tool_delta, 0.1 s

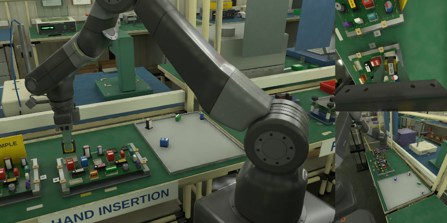R -312 500 858, 0 100 0, -24 0 97, 30. Camera 588, 0 42 91, 100 1 0

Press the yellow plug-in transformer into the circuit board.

R504499514500501486490
